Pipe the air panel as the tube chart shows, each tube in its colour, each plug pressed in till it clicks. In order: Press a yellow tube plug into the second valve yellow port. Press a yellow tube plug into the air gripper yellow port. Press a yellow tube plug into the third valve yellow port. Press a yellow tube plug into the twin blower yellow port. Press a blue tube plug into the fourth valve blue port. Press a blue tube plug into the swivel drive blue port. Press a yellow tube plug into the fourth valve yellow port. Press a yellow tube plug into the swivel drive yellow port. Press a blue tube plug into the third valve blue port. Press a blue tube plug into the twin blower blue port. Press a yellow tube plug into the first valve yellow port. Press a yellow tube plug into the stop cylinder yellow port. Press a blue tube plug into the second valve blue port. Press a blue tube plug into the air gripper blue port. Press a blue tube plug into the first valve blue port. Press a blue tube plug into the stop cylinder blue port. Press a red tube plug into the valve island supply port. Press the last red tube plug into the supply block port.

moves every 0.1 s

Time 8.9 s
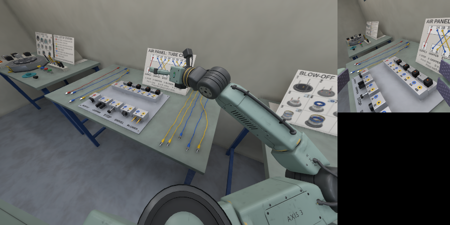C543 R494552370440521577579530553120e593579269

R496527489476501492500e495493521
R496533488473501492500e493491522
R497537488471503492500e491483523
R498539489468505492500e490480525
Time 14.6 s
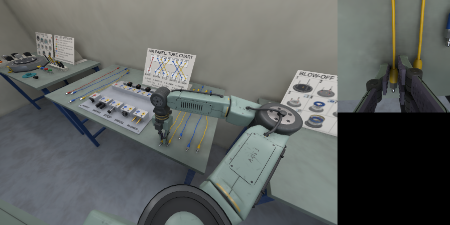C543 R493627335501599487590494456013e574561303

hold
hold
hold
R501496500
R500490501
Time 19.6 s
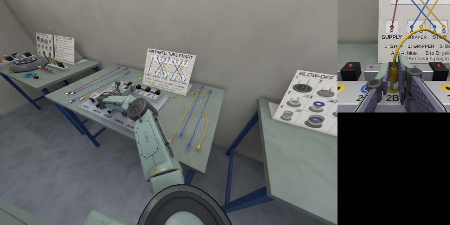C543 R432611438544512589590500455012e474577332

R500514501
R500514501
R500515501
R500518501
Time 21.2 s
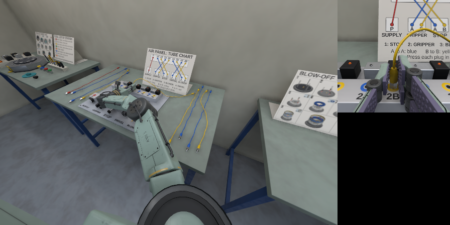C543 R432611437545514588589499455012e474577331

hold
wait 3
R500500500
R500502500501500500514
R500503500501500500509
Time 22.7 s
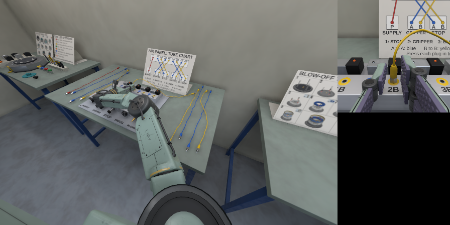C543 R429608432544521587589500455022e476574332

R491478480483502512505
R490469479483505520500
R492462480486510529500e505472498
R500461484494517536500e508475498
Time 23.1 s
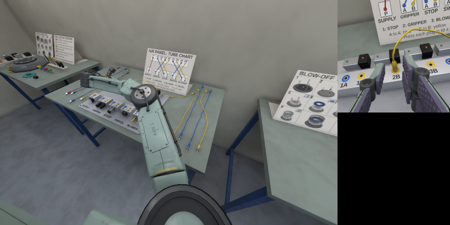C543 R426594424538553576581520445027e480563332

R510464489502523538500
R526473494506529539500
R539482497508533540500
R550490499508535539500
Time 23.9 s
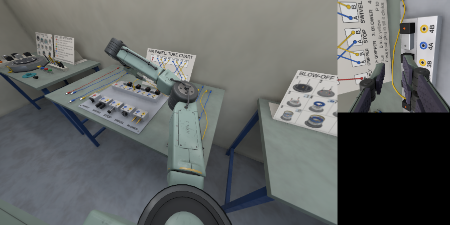C543 R462582421527578556452562437027e513561335

R558498500504541532500e536513498
R559497500503543531500e533512496
R558498500502543529500e529510495
R559497500502545528500
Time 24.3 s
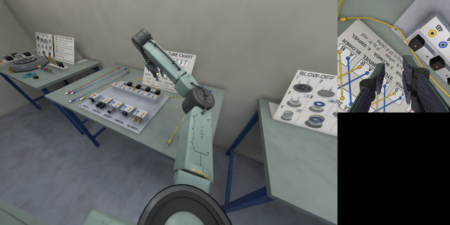C543 R488581421521587544405529488027e528566334

R558497500501545525500e524502493
R560497500500549524500e521496492
R563496499500552524500e519494493
R560496499499550522500e513494495
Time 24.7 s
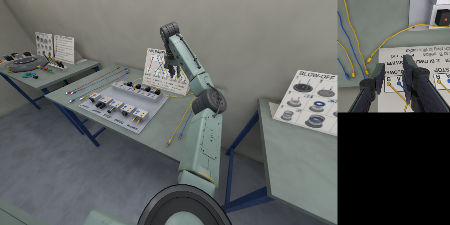C543 R514579421515594531418494557027e537566331

R556496499498547519500
R550497499497543515500
R542497500497537512500
R528498500498525508500
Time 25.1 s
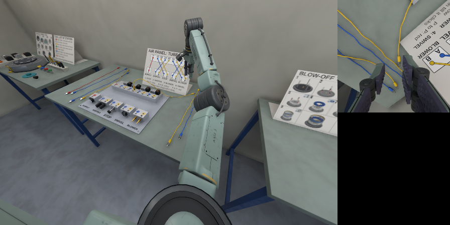C543 R534578420508598519467484593027e538562329

R518499500499516504500
R508499500500508501500
hold
hold
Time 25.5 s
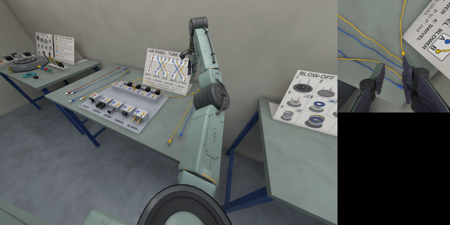C543 R537577420507598518477484596027e537560329

hold
hold
B502496503
B505490507
B509482512
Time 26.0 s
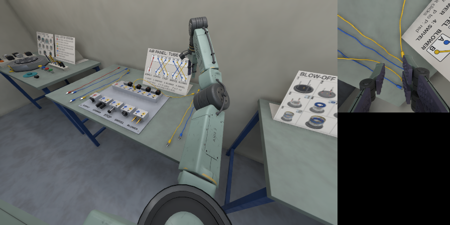C543 R537577420508598518477484596027e538560329

B513475516
B516469520
B519465523
B521462525
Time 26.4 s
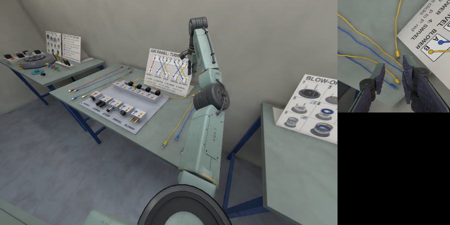C543 R537577420508598518477484596027e537560330

B521462526
B521461526
B520463525
B518466523
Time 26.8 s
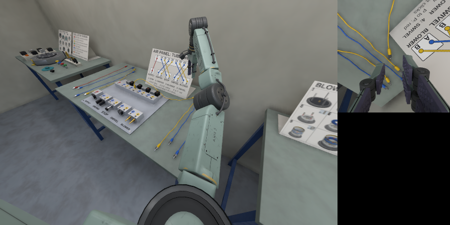C543 R537577420507598518477484596027e537560329

B516470521
B513476516
R500500500 B509482512
B505489507
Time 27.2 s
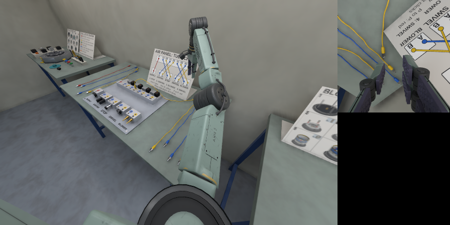C543 R537578420507598518477484596027e537560329

hold
hold
hold
hold
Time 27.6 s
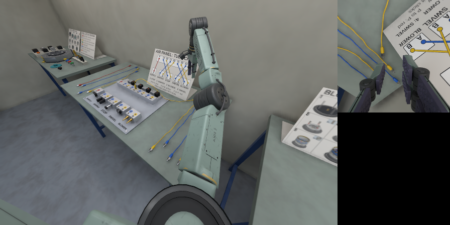C543 R537577420507598518477484596027e537560329

hold
R501505500500499500500
R503512500499497501500
R508525500498495502500
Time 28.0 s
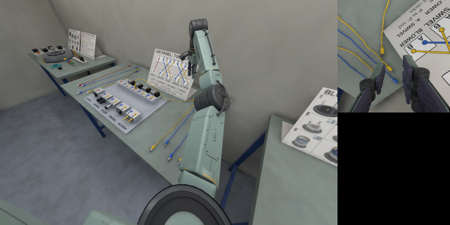C543 R538580420507598518475484595027e538562329

R512536500498493503500
R514545500498491504500
R515550500498489505500
R513548500498490505500
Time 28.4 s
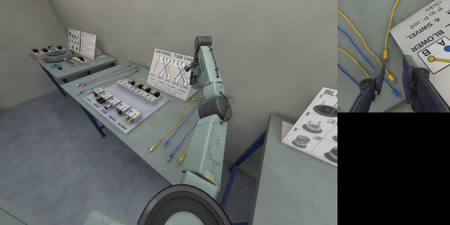C543 R543598420499599515463486592027e544573328

R512542500498491504500
R508528500499494502500
R505516500499496501500
R503507500
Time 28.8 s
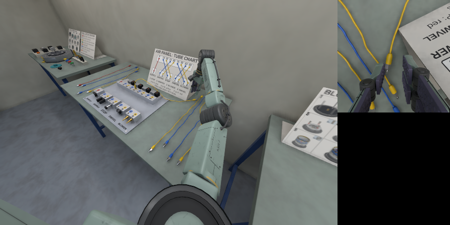C543 R547611420494599513455486588027e546580327

hold
hold
hold
R500513499500498500500e506508495
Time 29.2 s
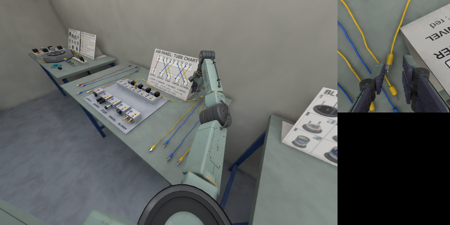C543 R547612420494599512454486588027e546580327

R500526498500495500500
R501533498500495500500
R500530499
R500523499
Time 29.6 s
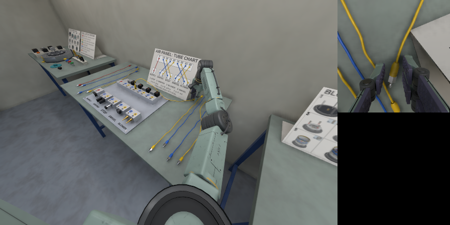C543 R547625420493599512450486585027e549587325

R500513500
hold
R500506501500500500474
hold
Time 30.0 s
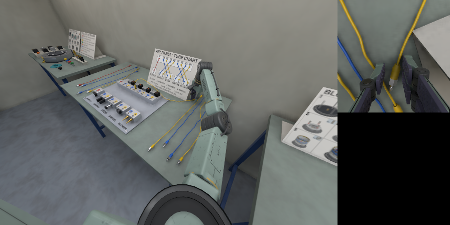C543 R548626420494599512450486585024e549589325

hold
hold
hold
hold
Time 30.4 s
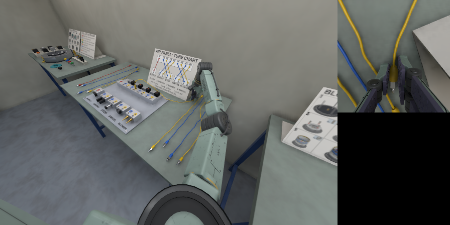C543 R548626420493599512450486585012e549589325

hold
hold
hold
hold
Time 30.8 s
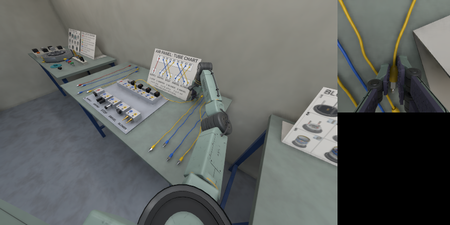C543 R548627420493599512450486585011e549589325

R500496500
R499490500
R498482496
R497474491
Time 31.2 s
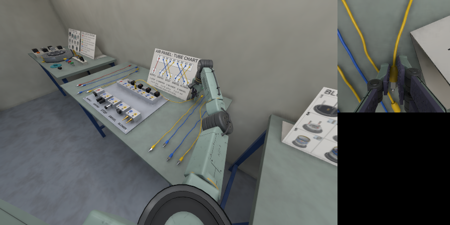C543 R547621418494599513450486585011e550588325

R495466482
R492459474500500500500e521491488
R488456469501498500500e529481483
R484453468502494499500e531471479
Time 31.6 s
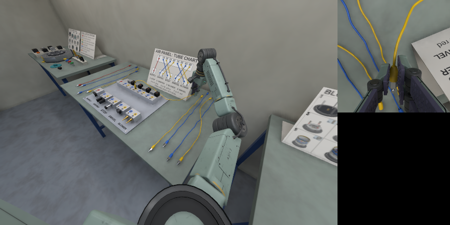C543 R543604407495599515448484584011e559584319

R479454476504487497500e523462483
R475452488506480495500e514452486
R471451501509472492500e503449492
R470452510512468490500e493459500
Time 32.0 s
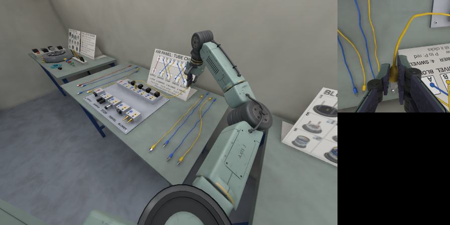C543 R532584404498597525422483560011e565566314

R467451515513465487500e487468503
R465449518514463484500e482470506
R464448518514463481500
R462453516514464480500
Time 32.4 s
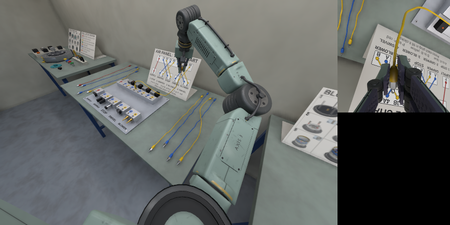C543 R517562411503590544400499508011e557553316

R458463515514464477500
R454476512513465475500
R450491507512468475500
R447502504511470474500
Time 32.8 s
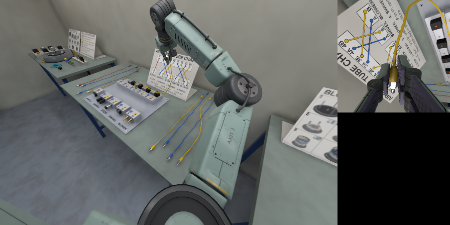C543 R496554415507578562415537463011e549547319

R444511502511472472500
R440515501510472470500e480495509
R438517500509473468500e474496511
R440516500509475467500e468503515
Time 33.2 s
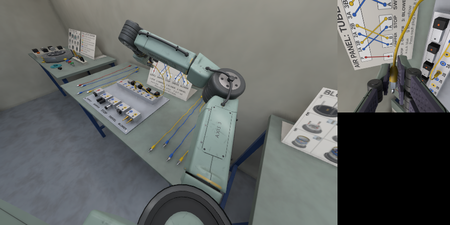C543 R470560416512563576462574445011e540545324

R441515500509477467500e464503515
R443515500508480467500e461506515
R441514500508481465500e455504513
R440516500508482463500e450507512
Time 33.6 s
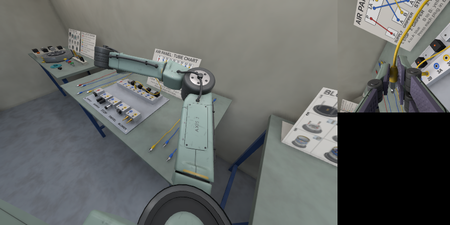C543 R445567416516546587521585451011e523547330

R438515500508483461500e444506509
R438516500507486460500
R439515500507488459500
R438516499506489459500
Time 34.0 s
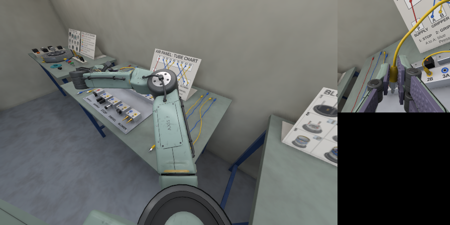C543 R418574416519526595575558469011e496549332

R440516500506492460500
R446516500505494462500
R450521499505496465500e439520482
R457527500504497470500e446527482
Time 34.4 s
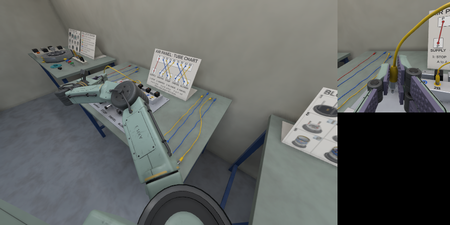C543 R395582416521507597597512478011e468557326

R469534500503498478500e460532486
R483539501502499487500e475532491
R493541502501500494500e484528493
R499538502e491524497
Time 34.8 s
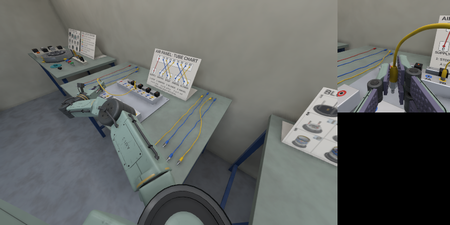C543 R388598416521501598598495479011e455570321

R501529501
R501520501
R501513501
R500508501
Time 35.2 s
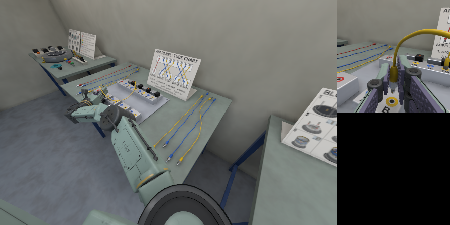C543 R388606416521501598598496479011e453577321

hold
hold
hold
R501500500
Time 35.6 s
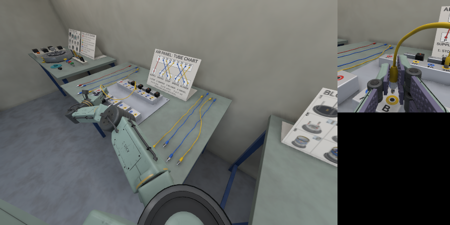C543 R388607416521501598598496479011e453577320

R500503499
R499505499
R499506499
R500505499
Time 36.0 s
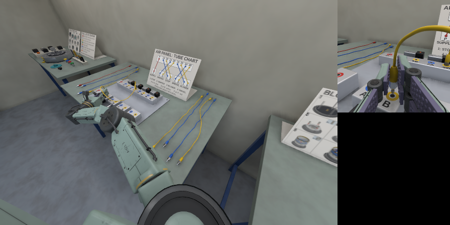C543 R388609416521501598598496479011e453579320

R500505499
R500506500
R499506500
R500507500
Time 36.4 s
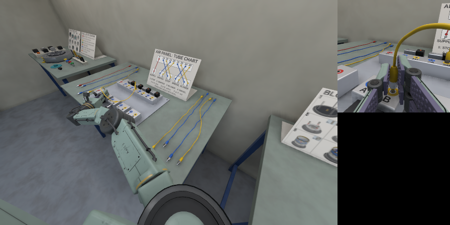C543 R388611416521501598598496479011e452580320

R500508500
R500508500
R500509500
R500511501
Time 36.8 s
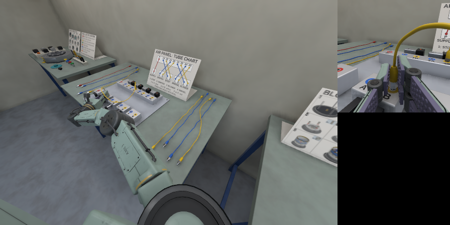C543 R388612416521500598598496479011e452582320

R500512501
R500513501
R500513501
R500515501
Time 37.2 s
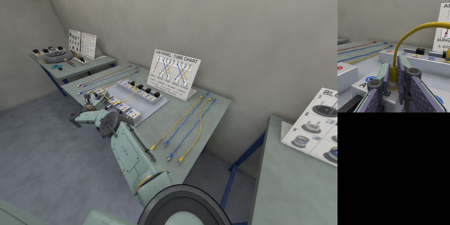C543 R388614416521499598598496479011e451583319

R500518501
R499502501499500500500
R499501501497500500500
hold
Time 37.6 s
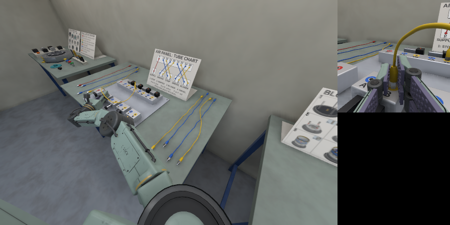C543 R388613416522500598598496478011e451583319

R500501501499499500500
hold
hold
R500498500499500500500
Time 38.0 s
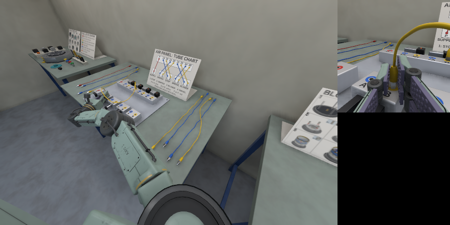C543 R388613416521500598598496479011e452583319

R500496500
R500495500499500500500
hold
hold
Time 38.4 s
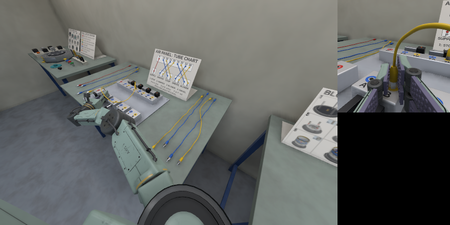C543 R388613416521503598598495479011e453581320

hold
R500498500
R500500499501500500515
R500501499501500500511
hold
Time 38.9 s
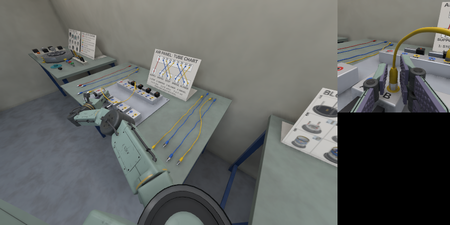C543 R388613416521501598598496479022e452582320

hold
hold
R500500498
R499498495
